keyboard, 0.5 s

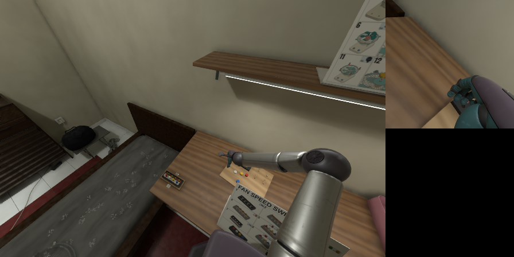R 256 803 508, -8 100 2, 26 0 97, 70, tips 15 4 124, 21 89 125, 4 89 125, -12 90 122, -28 91 108. Base. Camera 896, 0 69 73, 100 0 0

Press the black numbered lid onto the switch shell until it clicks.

> d87 f21 w22 e17 x1
